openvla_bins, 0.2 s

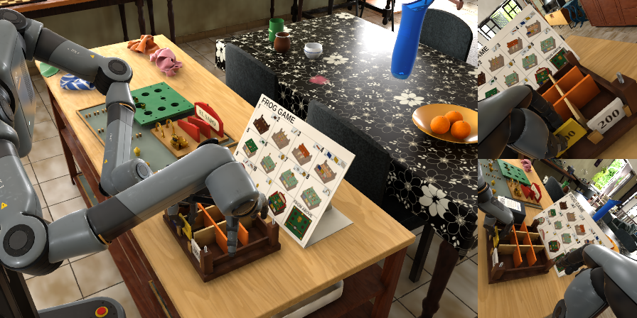R 4 149 1000, -1 81 58, 29 -56 78, 96, tips 17 -13 122, 29 106 123, 6 107 125, -18 107 121. L -146 172 1287, 5 80 60, -90 30 -32, 1, tips 16 -38 123, 24 -56 124, 6 -55 125, -14 -43 57. Base. Camera 983, -1 -82 -58

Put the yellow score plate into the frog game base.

128 128 128 128 128 128 255 128 128 128 128 128 128 128 128 128 128 128 128 128 130 128 128 128 129 0 128 128 128 128 128 128 128 128 128 128 128 128 128 128 128
